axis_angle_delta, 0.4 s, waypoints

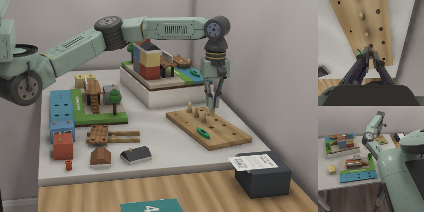R 832 -14 106, 0 0 -100, 100 -4 0, 9. Base. Camera 337 -1395 645, 21 91 -36, 98 -22 2

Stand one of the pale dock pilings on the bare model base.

position: 0.0 0.0 -0.1; rotation: 0.07 0.01 1.00 0.6; gripper: 0.8
base: -1.7 0.0 0.0
